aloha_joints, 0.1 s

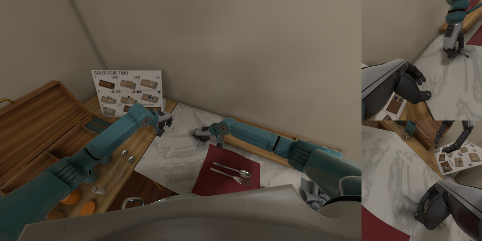R joints 36 39 -64 83 68 -37 -28, 438 -167 841, 0 0 -100, 54 84 0, 0, tips 18 37 105, 19 53 108, 7 44 64. L joints 39 18 -54 95 31 -66 15, 473 23 962, 0 0 -100, -77 64 0, 28, tips 15 -25 124, 21 -68 125, 4 -68 125. Torso joints 445. Base. Camera 104 -9 1494, 60 -8 -79, -13 -99 0
[0.687, 0.323, -0.943, 1.653, 0.544, -1.157, 0.263, 0.29, 0.015, -0.025, 0.124, 0.021, -0.068, 0.125, 0.004, -0.068, 0.125, 0.622, 0.686, -1.118, 1.440, 1.178, -0.647, -0.492, 0.00, 0.018, 0.037, 0.105, 0.019, 0.053, 0.108, 0.007, 0.044, 0.064, 0.445, 0.000, 0.000, 0.000]

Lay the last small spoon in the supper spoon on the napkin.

[0.688, 0.323, -0.943, 1.655, 0.544, -1.159, 0.264, 0.29, 0.015, -0.025, 0.124, 0.021, -0.067, 0.125, 0.004, -0.068, 0.125, 0.570, 0.686, -1.096, 1.528, 0.950, -0.645, -0.209, 0.00, 0.018, 0.038, 0.104, 0.020, 0.051, 0.106, 0.007, 0.044, 0.064, 0.444, 0.000, 0.000, 0.000]
